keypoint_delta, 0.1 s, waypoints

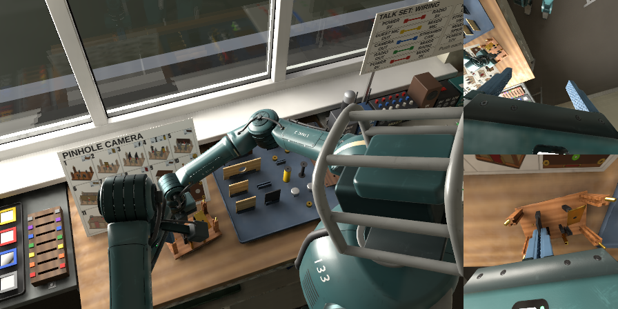R -180 1146 658, 0 100 0, 86 0 52, 3. L -140 659 299, 0 100 0, -28 0 -96, 110. Base. Camera 1226, -1 77 63, 100 2 0

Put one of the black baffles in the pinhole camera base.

R500504500495500497507500504 L500501500 B500500500
